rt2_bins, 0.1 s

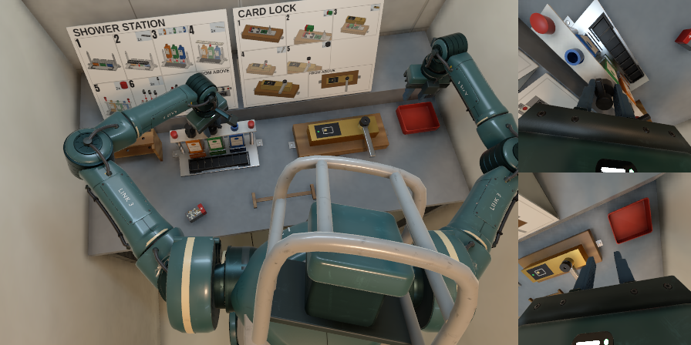R 580 -357 191, 1 0 -100, 0 -100 0, 34. L 496 238 146, 0 -1 -100, -71 70 -1, 31. Base. Camera 8 100 1089, 35 0 -94, 0 -100 0

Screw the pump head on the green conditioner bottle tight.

0 128 128 128 128 128 128 176 128 128 128 127 130 86 194 128 128 128
